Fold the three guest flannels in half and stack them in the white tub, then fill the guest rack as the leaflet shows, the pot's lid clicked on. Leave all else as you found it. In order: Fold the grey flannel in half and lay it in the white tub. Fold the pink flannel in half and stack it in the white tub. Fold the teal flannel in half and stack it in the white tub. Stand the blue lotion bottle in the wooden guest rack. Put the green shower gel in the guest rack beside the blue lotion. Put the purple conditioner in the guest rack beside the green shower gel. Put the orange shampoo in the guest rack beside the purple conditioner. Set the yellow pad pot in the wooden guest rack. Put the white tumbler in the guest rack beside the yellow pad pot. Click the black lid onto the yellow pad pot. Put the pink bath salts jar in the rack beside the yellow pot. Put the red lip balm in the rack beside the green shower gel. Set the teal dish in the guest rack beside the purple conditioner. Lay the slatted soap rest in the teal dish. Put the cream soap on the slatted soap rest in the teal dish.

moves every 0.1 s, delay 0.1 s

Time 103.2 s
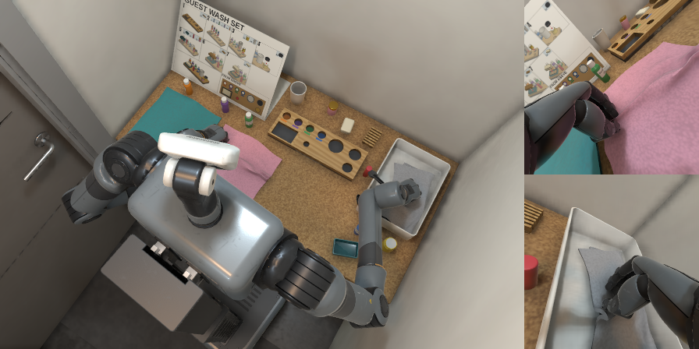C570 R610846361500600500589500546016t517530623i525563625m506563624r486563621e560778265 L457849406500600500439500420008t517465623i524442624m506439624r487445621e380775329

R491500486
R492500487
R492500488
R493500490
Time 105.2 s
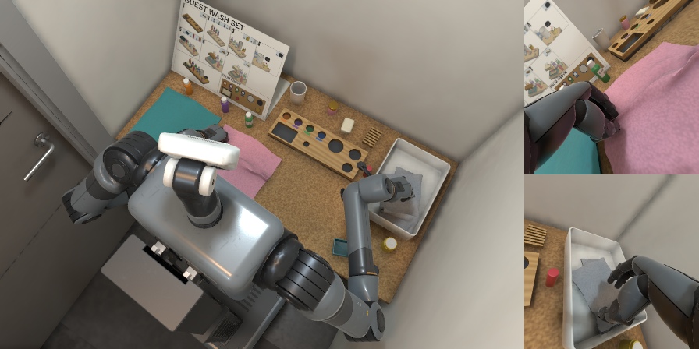C570 R594823358500600500594500534049t517514623i527580625m506580624r484580621e557779259 L457849406500600500439500420008t517465623i524442624m506439624r487445621e380775329

R469486512500496500500
R465492512500493500500
R463497511500491501500e497503504
R461500511500490501500e497502504
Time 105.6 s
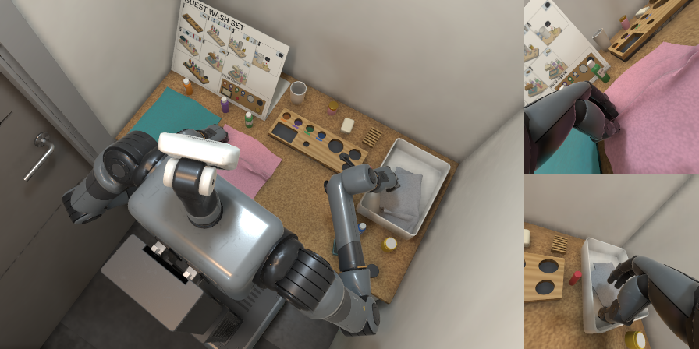C570 R582819362500600500591500541049t517514623i527580625m506580624r484580621e555780261 L457849406500600500439500420008t517465623i524442624m506439624r487445621e380775329

R460501511500490500500e496503504
R460501512500489500500
R460502511500489500500
R459502511500489501500
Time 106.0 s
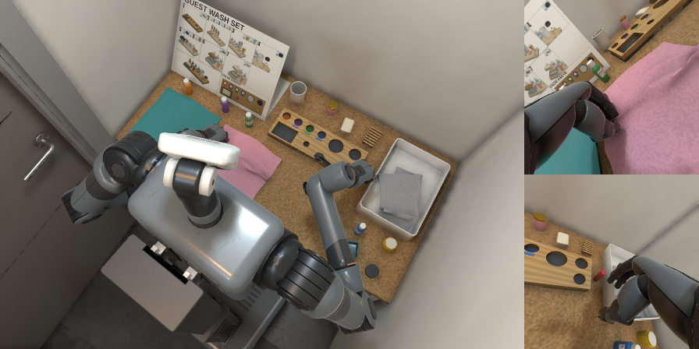C570 R562820367501600500583500556049t517514623i527580625m506580624r484580621e553782263 L457849406500600500439500420008t517465623i524442624m506439624r487445621e380775329

R459502511500489501500
R459503511500489500500
R460504511500489500500e495504511
R460506510500490501500e495504511
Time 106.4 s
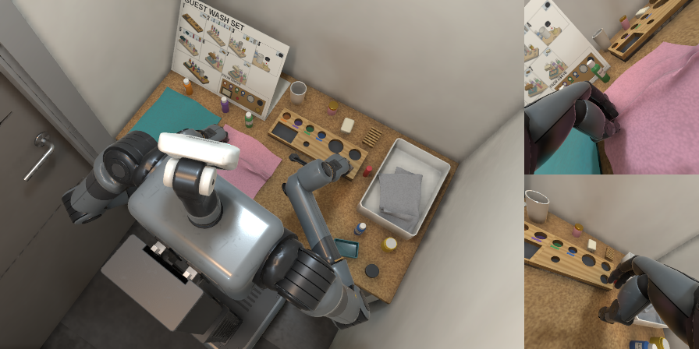C570 R547821371501600500574500568049t517514623i527580625m506580624r484580621e550784266 L457849406500600500439500420008t517465623i524442624m506439624r487445621e380775329

R460507509500491501500e493505511
R460509509500491500500
R461510509500491500500
R461512508500492501500
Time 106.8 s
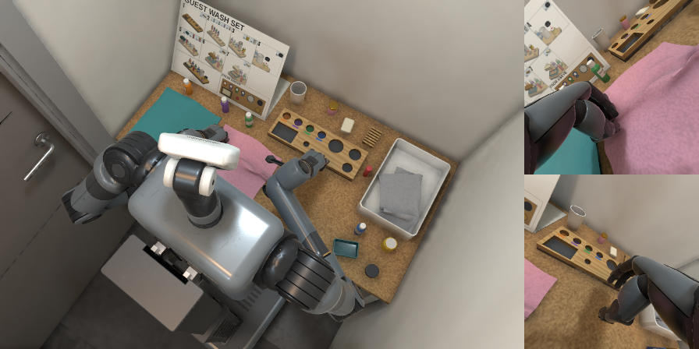C570 R527825376501600500562500578049t517514623i527580625m506580624r484580621e546787273 L457849406500600500439500420008t517465623i524442624m506439624r487445621e380775329

R461512508500492501500
R460512508500492500500
R461512508500492500500e490503514
R466511507500493501500
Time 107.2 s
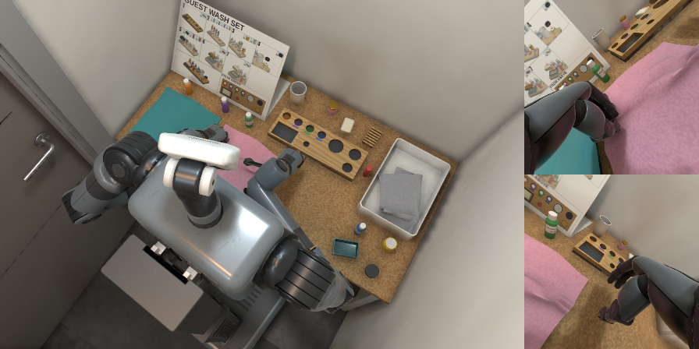C570 R510830379501600499552500585049t517514623i527580625m506580624r484580621e540789279 L457849406500600500439500420008t517465623i524442624m506439624r487445621e380775329

R472509506500494501500
R479506504500496500500
R486504503500497500500
R492502502
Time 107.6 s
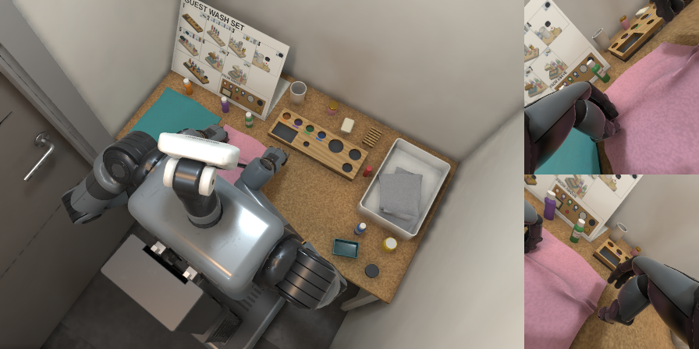C570 R501833381500600499546500589050t517514623i527580625m506580624r484580621e537790282 L457849406500600500439500420008t517465623i524442624m506439624r487445621e380775329

hold
hold
hold
R507498499500501500500t500507500i499494500m500495500r501494500
R514496498500503500500t500513500i499489500m500489500r501489500
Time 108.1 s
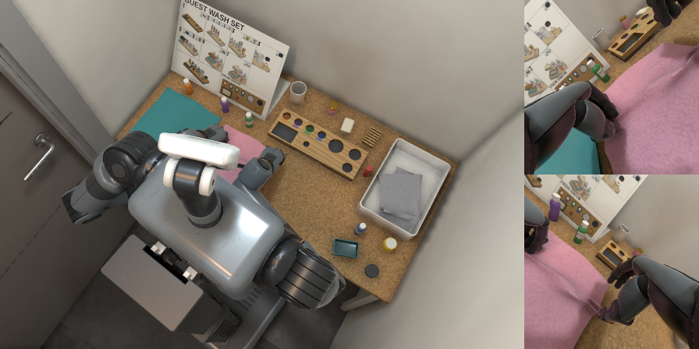C570 R500834381500600499546501589050t517514623i527580625m506580624r484580621e537790282 L457849406500600500439500420008t517465623i524442624m506439624r487445621e380775329

R522493496500505500500t500513500i499488499m500489500r501488500
R528491495500506500500t500511500i499488499m500489500r501488500
R533490493500507500500t500503500i499494500m500496500r500494500e514496489
R536489493500507500500t500502500i500496500m500496500r500496500e515495488
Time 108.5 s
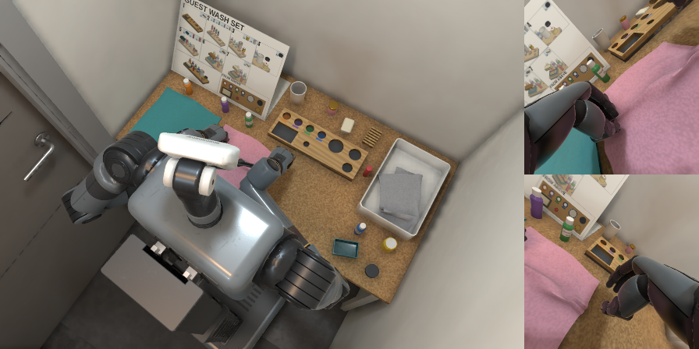C570 R511830379500600500553500585021t517528624i525566624m506567624r486566621e541789277 L457849406500600500439500420008t517465623i524442624m506439624r487445621e380775329

R538488493500507500500i500499500m500499500e513495488
R538489493500508499500t501512497i500494498m500496499e512495488
R537489492500509499500t500501500i500499500m500499500
R537490492500509500500t501510497i500494499m500497499
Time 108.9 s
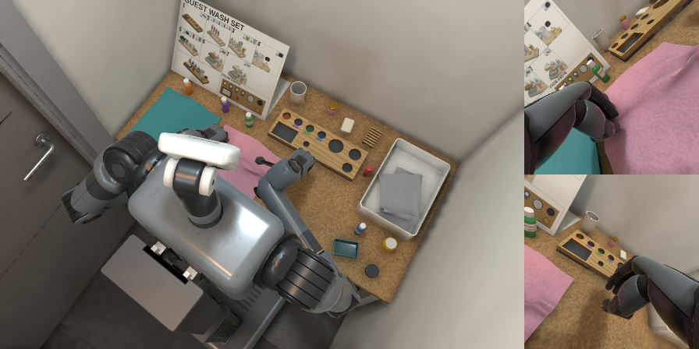C570 R527825376500600500562500578012t517534622i525561624m506564624r486564621e547787272 L457849406500600500439500420008t517465623i524442624m506439624r487445621e380775329

R538492492499509500500t500496501i500502501m500500501
R538494492499510499500
R538496491500511499500e508495491
R538497490500512500500e508495491
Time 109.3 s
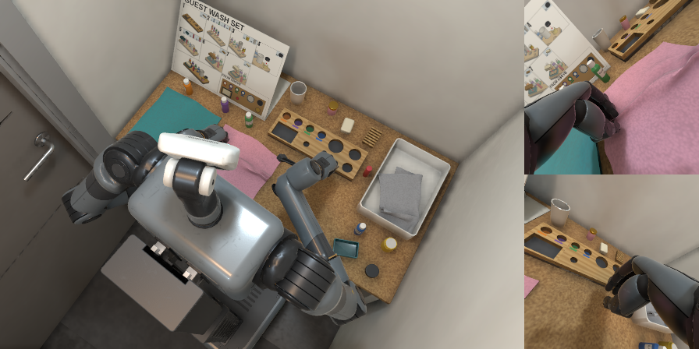C570 R542822372500600500571500570012t517533623i525561624m506563625r486564621e549785268 L457849406500600500439500420008t517465623i524442624m506439624r487445621e380775329

R538498489500513500500e505496492
R538499489500514499500
R539500489499514499500
R539500489499513500500
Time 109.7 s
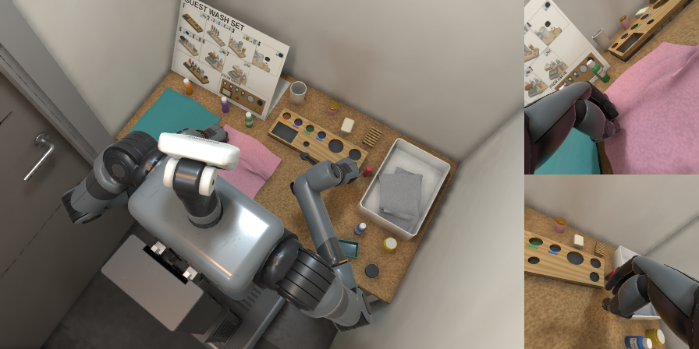C570 R559821368500600500584500555015t517531623i525562624m506563625r486564621e551784264 L457849406500600500439500420008t517465623i524442624m506439624r487445621e380775329

R538500489500513500500
R538500489500514499500e505497498
R538500490500514499500e506496500
R538501491500513499500e505497502
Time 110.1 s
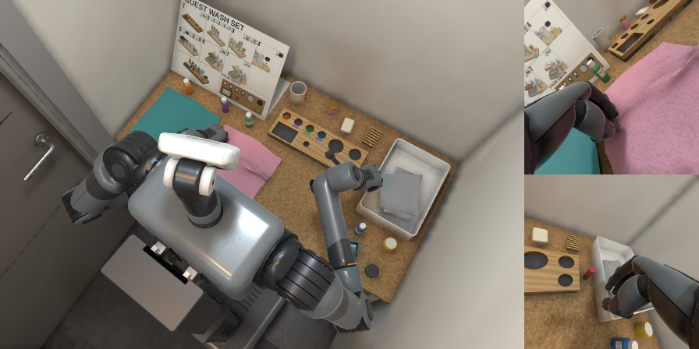C570 R578821362500600500594500534015t517531623i525562624m506563625r486564621e553782263 L457849406500600500439500420008t517465623i524442624m506438624r487445621e380775329

R538503492500513499500e505498504
R538504493500514499500
R538506494500514500500
R537509496500513500500
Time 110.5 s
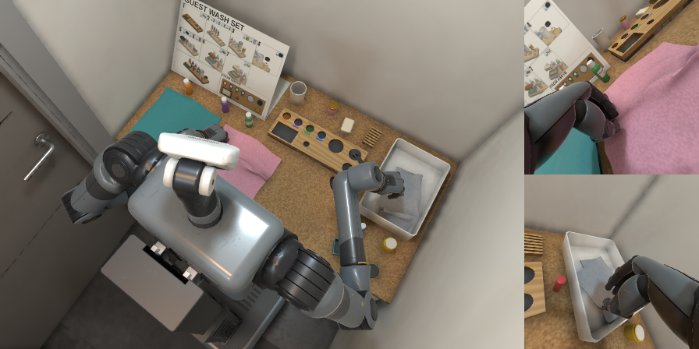C570 R595823358500600500599500514015t517531623i525562624m506563625r486564621e555782266 L457849406500600500439500420008t517465623i524442624m506439624r487445621e380775329

R533509498499512499500
R527508500500510499500
R519507501500507499500
R512505500500505500500
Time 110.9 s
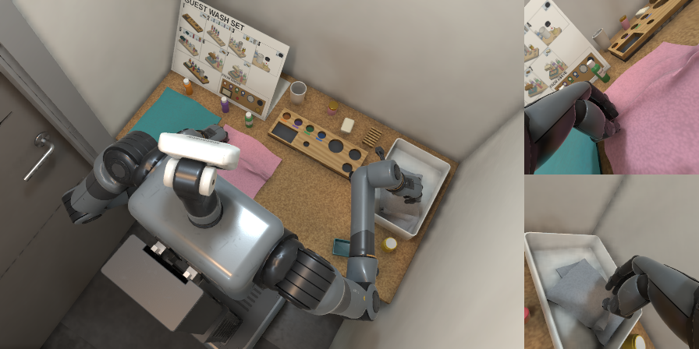C570 R607826358500600500600500499015t517531623i525562624m506563625r486564621e556781270 L457849406500600500439500420008t517465623i524442624m506439624r487445621e380775329

R506502500500503500500
hold
hold
hold
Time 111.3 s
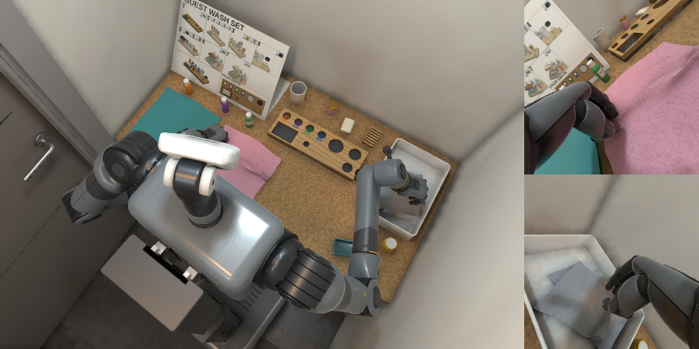C570 R611827358500600500600500494015t517531623i525562624m506563625r486564621e557781273 L457849406500600500439500420008t517465623i524442624m506439624r487445621e380775329

R500501501500497500500t500493500i501506500m500506499r499506500
R500503503500495500500t500488500i501512500m500511499r499510500
R500504505500492500500t500483500i502516500m500515500r499513500
R500505506500490500500t500486500i501514500m500513500r499511500
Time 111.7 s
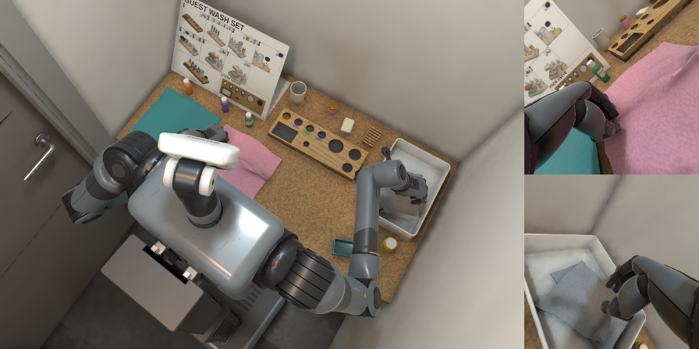C570 R611828359500600500600500501036t517520623i526573625m506574624r485573621e557781272 L457849406500600500439500420008t517465623i524442624m506439624r487445621e380775329

R500507506500488500500i501508500r499509500e506495493
R499507507500486500500m500504500
R500507507500486500500
R500507507500486500500
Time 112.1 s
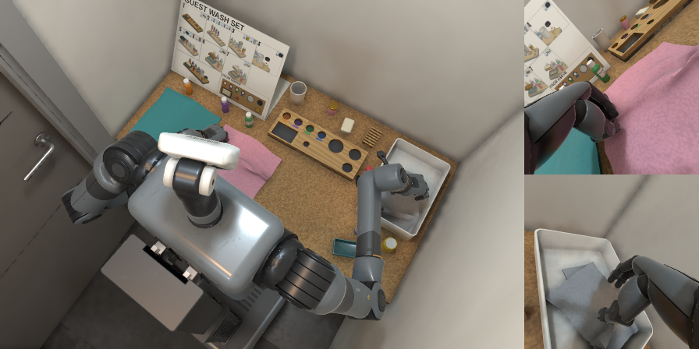C570 R611831361500600499598500518053t517512623i527581625m506581624r484581621e559779270 L457849406500600500439500420008t517465623i524442624m506438624r487445621e380775329

R500508507501486500500
R500507508501486500500
R499508507500486500500
R500508507500486500500
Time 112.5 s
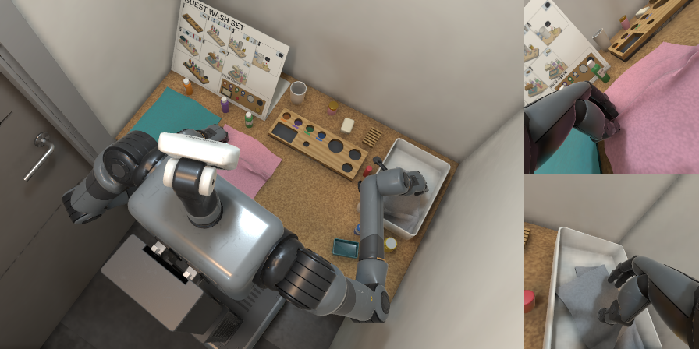C570 R611835365500600499591500541053t517512623i527581625m506582624r484582621e562777268 L457849406500600500439500420008t517465623i524442624m506438624r487445621e380775329

R500510506500487500500
R500511506501488500500
R500514505501489500500
R500515504500489500500
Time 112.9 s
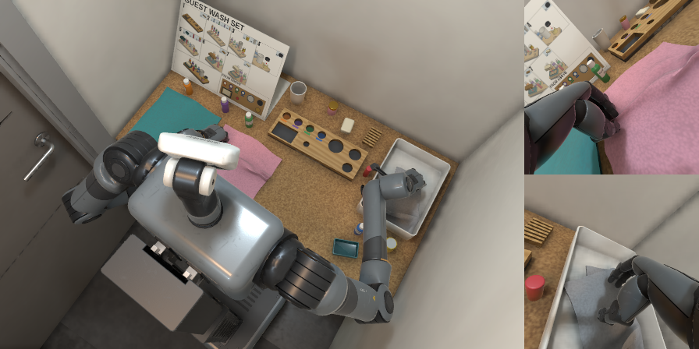C570 R611840367500600500582500557053t517512623i527581625m506582624r484582621e563776268 L457849406500600500439500420008t517465623i524442624m506438624r487445621e380775329

R500514504500491500500
R500512503500493500500
R499510502500495500500
R499507501501496500500
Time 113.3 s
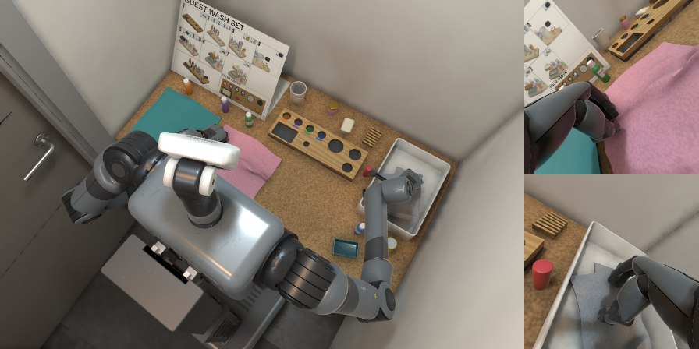C570 R611846368500600499575500566053t517512623i527581625m506582624r484582621e564776269 L457849406500600500439500420008t517465623i524442624m506438624r487445621e380775329

R499503501
R500501500
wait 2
R501500501499502500500
R502500501499503500500
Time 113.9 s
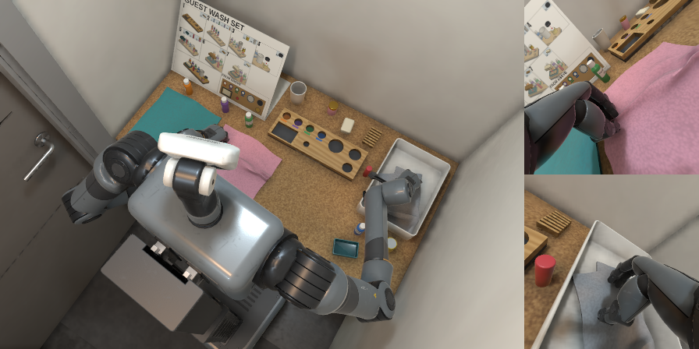C570 R611846369500600500573500568053t517512623i527581625m506582624r484582621e564776269 L457849406500600500439500420008t517465623i524442624m506438624r487445621e380775329

R503500502500505500500
R503500502500506500500
R504500503500507500500
R505500503500508500500
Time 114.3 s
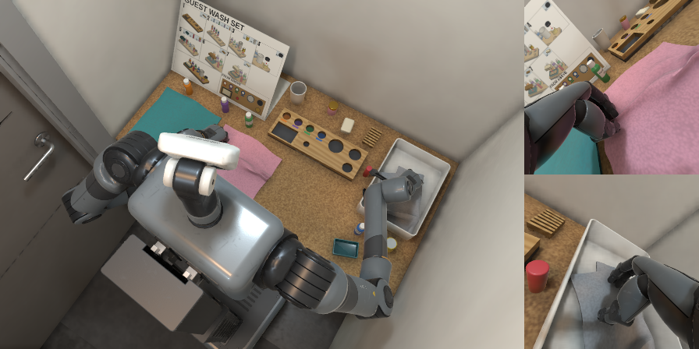C570 R612846369500600500579500562053t517512623i527581625m506582624r484582621e563777272 L457849406500600500439500420008t517465623i524442624m506438624r487445621e380775329

R505500503500509500500e499501509
R505500504500509500500e499501510
R505500503500509499500e498502510
R505500503500509500500
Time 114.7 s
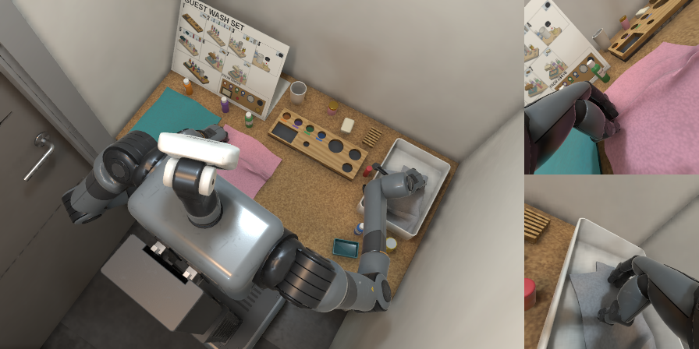C570 R615846371500600500586500551053t517512623i527581625m506582624r484582621e562778276 L457849406500600501439500420008t517465623i524442624m506438624r487445621e380775329

R505500503500509500500
R505500504500508500500
R505501503499508500500
R505500503499509499500
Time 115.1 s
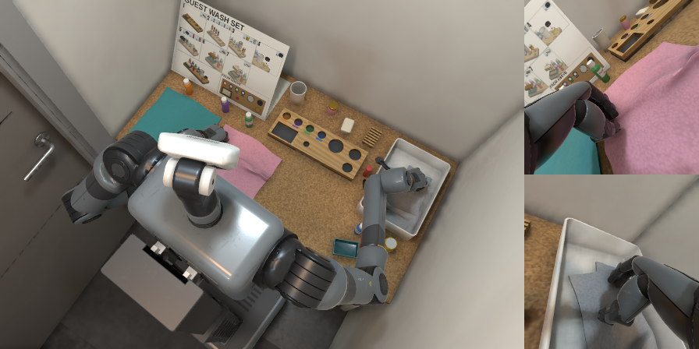C570 R617846372500600500591500541053t517512623i527581625m506582624r484582621e561778279 L457849406500600501439500420008t517465623i524442624m506438624r487445621e380775329

R505500503500508499500
R504500503500506500500
R503500502500504500500
R501500501500503500500
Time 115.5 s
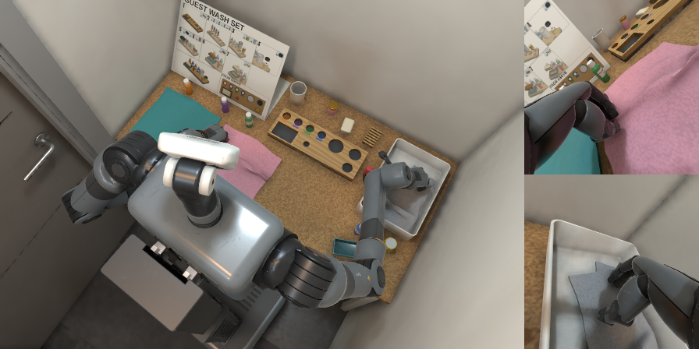C570 R619846373500600500595500530053t517512623i527581625m506582624r484582621e560778284 L457849406500600500439500420008t517465623i524442624m506438624r487445621e380775329

R500500501
hold
hold
hold
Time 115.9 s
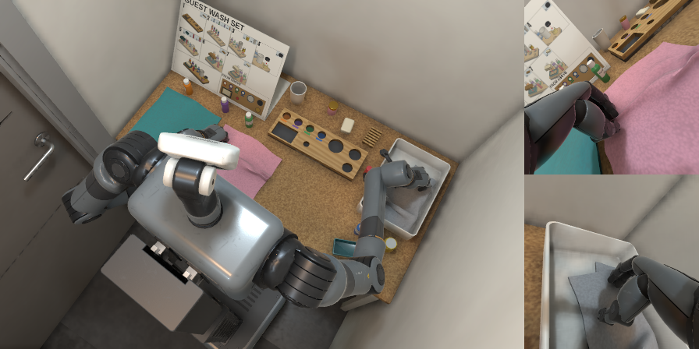C570 R619846373500600500596500527053t517512623i527581625m506582624r484582621e560778285 L457849406500600500439500420008t517465623i524442624m506438624r487445621e380775329

R498501501500499500500
R496501502500498500500
R494501503500497500500
R492500503500496500500
R492500503500495500500i500501500
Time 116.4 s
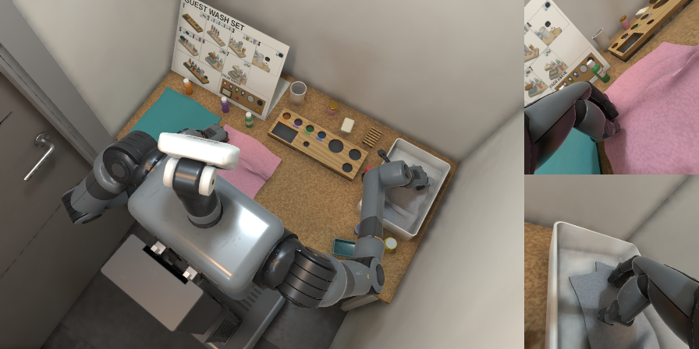C570 R617847374500600500595500531053t517512623i527581625m506582624r484582621e560779284 L457849406500600500439500420008t517465623i524442624m506438624r487445621e380775329

R492501504500495500500i500501501
R494501504500496500500
R496501502m500499501
R498501501
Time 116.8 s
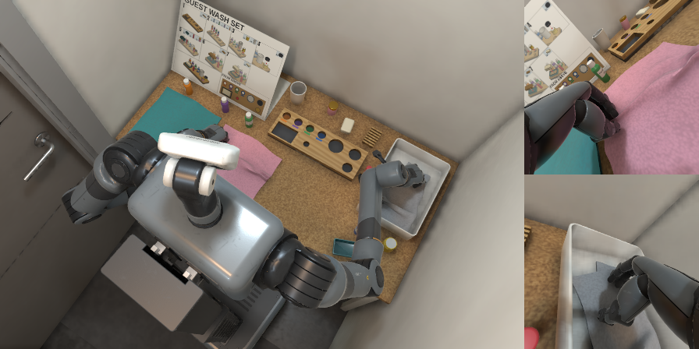C570 R615847375501600500593500537054t517512623i527582625m506582624r484582621e559779283 L457849406500600501439500420008t517465623i524442624m506438624r487445621e380775329

hold
Ri500499500m500499500
Ri500499499
R499500500t500503500m500496499r500497500
R499497501500499501500t500506500i499494499m500494499r500495500
R500494501i500495500
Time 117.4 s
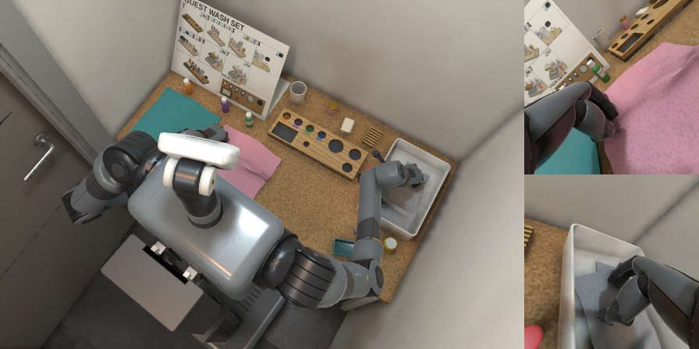C570 R614847375500600500593500537051t517513623i527581625m506580625r484580621e559779283 L457849406500600501439500420008t517465623i524442624m506438624r487445621e380775329

R500491502499498500500t500504500i500495500m500495500r500495500
R499489504499497499500t500504500i500496500m500496500r500495500
R498490508498496499500i500495500
R497493511496495498500t500503500m500498500
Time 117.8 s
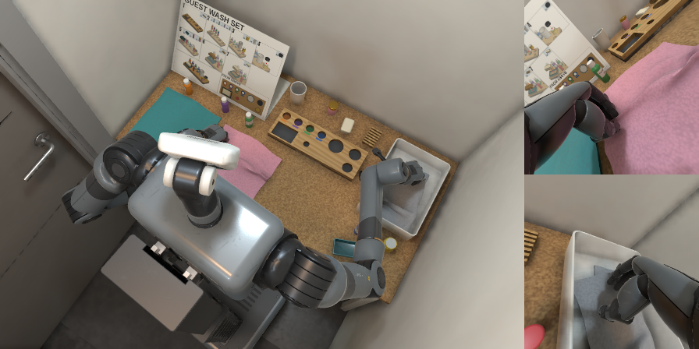C570 R614842377501600498591500541038t517519623i526574624m506573624r485573621e561778283 L457849406500600501439500420008t517465623i525442624m506438624r487445621e380775329

R495495513495493498500t500506500i500497500m500498500
R495497513495492498500t501519496i499491498m500494499
R496498511497494498500t500501500i500499500m500500501
R497499507498496498500i500502501m500501501
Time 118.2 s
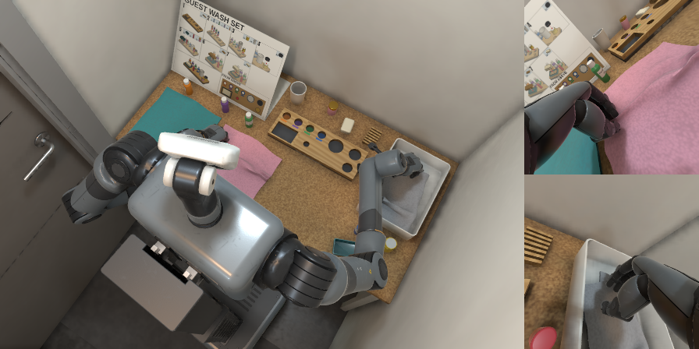C570 R612841381504600492587500549022t517530622i525568624m506569624r485573621e561777287 L457849406500600500439500420008t517465623i524442624m506438624r487445621e380775329

R499499503
Rm500501500
Ri500501500
hold
Rt500497501i500502500m500502500r500501500
R499501501500498500500t500495501i500504500m500504500r500503500
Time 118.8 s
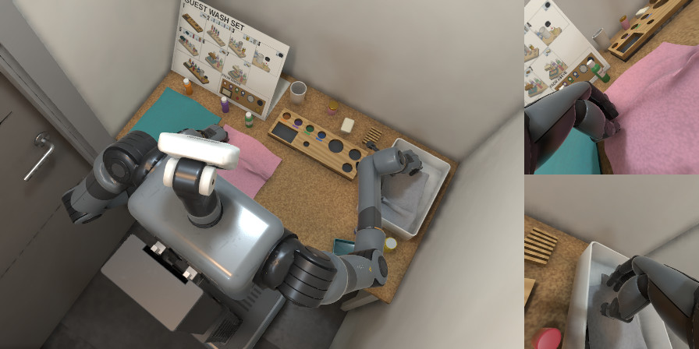C570 R612841383506599491586500551033t517522623i526572625m506572625r485573621e562777289 L457849406500600500439500420008t517465623i524442624m506438624r487445621e380775329

R498503502500495500500t500496500
R497504502500492501500
R497505502500490501500
R496506502501490501500
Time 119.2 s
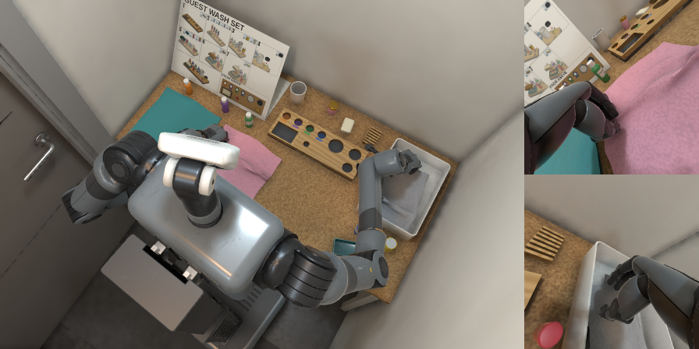C570 R611842383506599492581500558041t517518624i526576625m506576625r485576621e562776288 L457849406500600500439500420008t517465623i524442624m506438624r487445621e380775329

R497506502501491500500
R498507502501494500500
R499508501500497500500
R498507501
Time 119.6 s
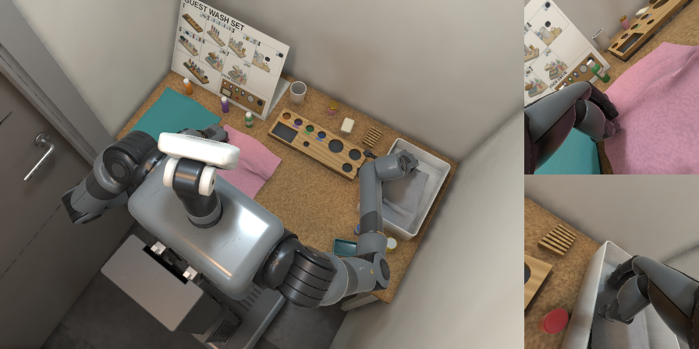C570 R610846384506600493574500567042t517518624i526576625m506576625r485576621e562776287 L457849406500600501439500420008t517465623i524442624m506438624r487445621e380775329

R499504501
R500502501
hold
Rm500501500
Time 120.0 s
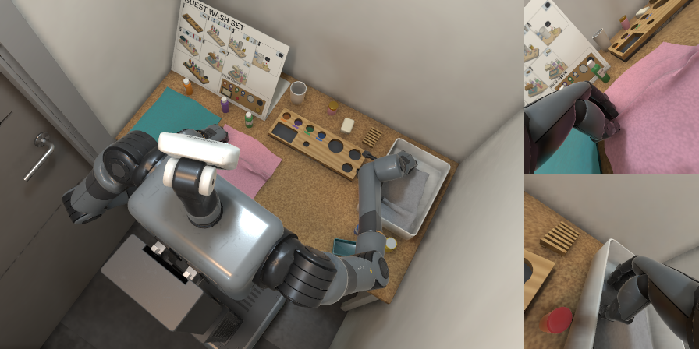C570 R610847384506600493574500568041t517518624i526576625m506576625r485576621e562776287 L457849406500600501439500420008t517465623i524442624m506438624r487445621e380775329

R499501500
hold
R500503500
R500505500
Rm500501500
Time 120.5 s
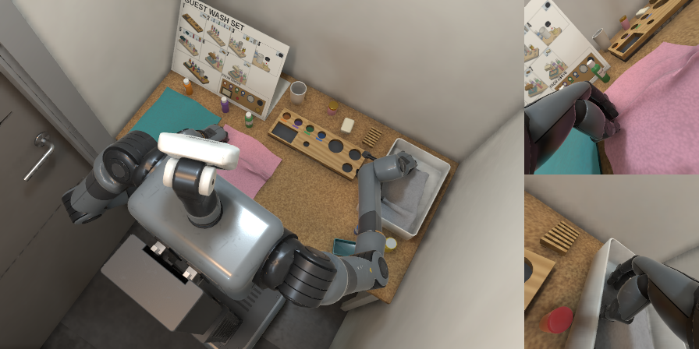C570 R610848384507600493574500567042t517518623i526576625m506576624r485576621e562777288 L457849406500600501439500420008t517465623i524442624m506438624r487445621e380775329

R499502500
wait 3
Rt500505500i499494499m500496500r501494500
R499502500500499501500
Rm500496500r501494500
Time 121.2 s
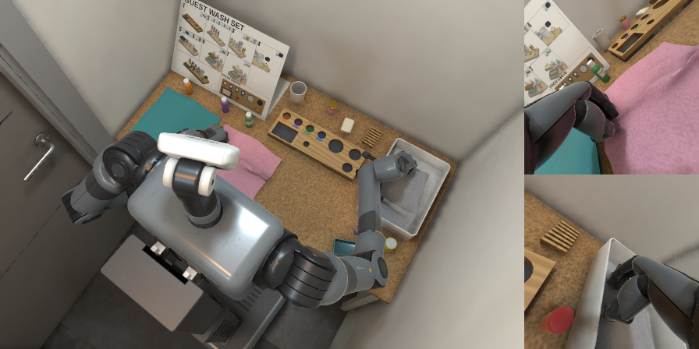C570 R610848384507600493574500568038t517519624i526573625m506574624r485573621e562777288 L457849406500600501439500420008t517465623i524442624m506438624r487445621e380775329

Rt500504500i500496500m500496500r501494500
Rt500504500m500496501r501494500
Rt500504500i500497501r501494500
Rt500504500i500496500m500496500r501494499
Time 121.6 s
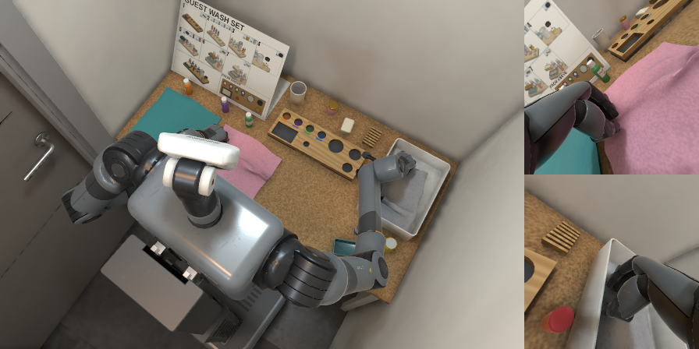C570 R610848384506600493573500568028t517524624i525568624m506569624r486565621e562777287 L457849406500600501439500420008t517465623i524442624m506438624r487445621e380775329

Rt500505500i500496500m500495500r501494499
Rt500505500i499494500m500495500r501494500
Rt500505500m500496500
Rt500505500i500495500m500496500r500495500
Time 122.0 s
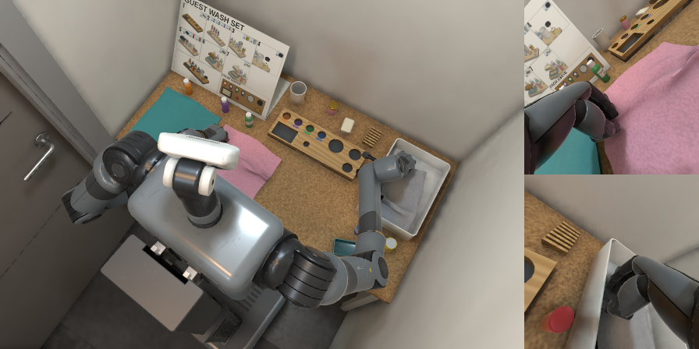C570 R610848384506600493573500568019t517529624i525563625m506564624r486558621e562777287 L457849406500600501439500420008t517465623i524442624m506438624r487445621e380775329

Rt500505500i499494500m500496501r501494500
Rt500505500i499494500m500496501r501494500
Rt500506500i499494500m500496501r501494500
Rt501507500i499493500m500495500r500494499
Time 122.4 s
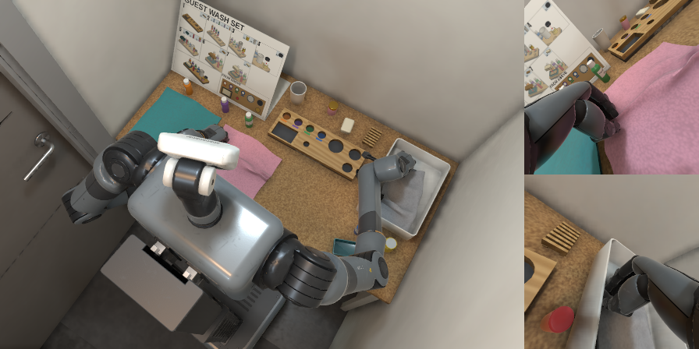C570 R610847384506600493573500568009t516533624i524558625m506559625r487552622e562777287 L457849406500600501439500420008t517465623i524442624m506438624r487445621e380775329

Rt501508499i499492499m500495500
Rt501504499i499491498m500494500
Ri500494499m500494500
Rm500493499
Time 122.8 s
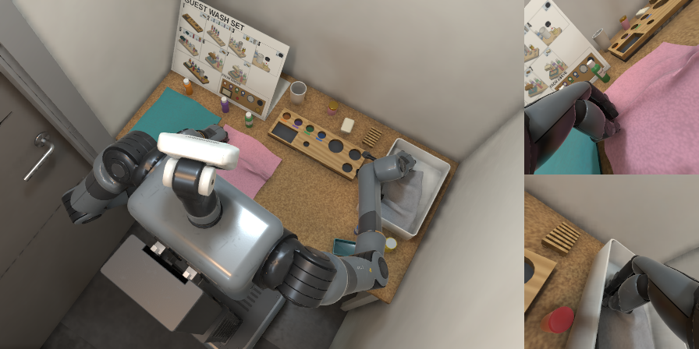C570 R610847384506600493573500568005t516533625i524554626m506555625r487548621e562777287 L457849406500600501439500420008t517465623i524442624m506438624r487445621e380775329

Rt502512497i499493498m500497498
Rt503526491i499487494m500494496
Rt505538484i498480491m500491495
Rt506541481i498477489m500489494
